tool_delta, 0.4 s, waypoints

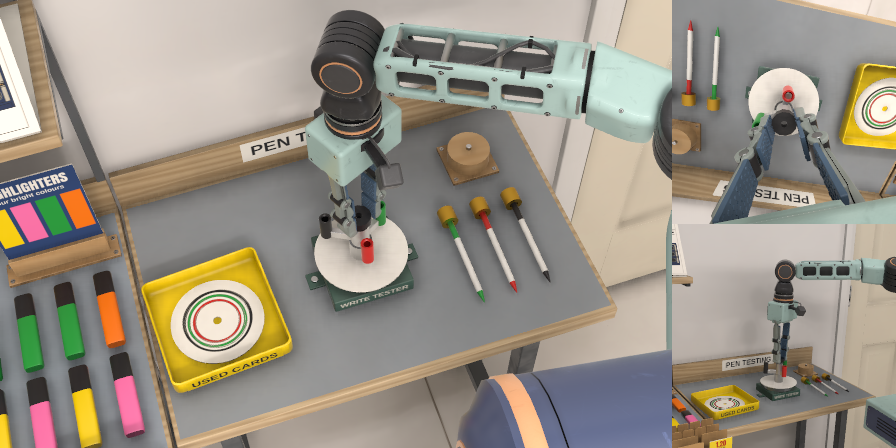R -28 1024 704, 0 100 0, -73 0 -68, 29. Base. Camera 1159, -5 83 56, 100 6 0

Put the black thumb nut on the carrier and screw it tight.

R500499500500500602489
